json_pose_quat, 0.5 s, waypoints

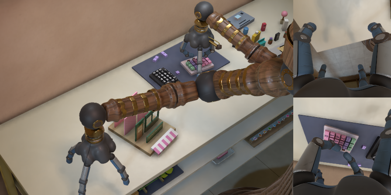R 533 -460 75, 4 -9 -99, 91 41 0, 18, tips 0 -19 163, 146 0 158, 0 19 163, -144 0 160. L 630 358 157, 0 0 -100, 0 -100 0, 195, tips 0 110 179, 110 0 179, 0 -110 179, -110 0 179. Base. Camera 151 1156 1469, 25 -65 -72, -92 -39 3
{"right": {"position": [0.533, -0.460, 0.075], "rotation": [0.044, 0.543, 0.838, -0.028], "gripper": 0.018, "thumb": [0.000, -0.019, 0.163], "index": [0.146, 0.000, 0.158], "middle": [0.000, 0.019, 0.163], "ring": [-0.144, 0.000, 0.160]}, "left": {"position": [0.630, 0.358, 0.157], "rotation": [0.001, -1.000, 0.000, 0.001], "gripper": 0.195, "thumb": [0.000, 0.110, 0.179], "index": [0.110, 0.000, 0.179], "middle": [0.000, -0.110, 0.179], "ring": [-0.110, 0.000, 0.179]}, "base": [0.000, 0.000, 0.000]}

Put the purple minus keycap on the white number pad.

{"right": {"position": [0.535, -0.514, 0.080], "rotation": [0.076, 0.782, 0.611, -0.098], "ring": [-0.147, 0.000, 0.157]}, "left": {"rotation": [0.001, -1.000, 0.000, 0.000]}}
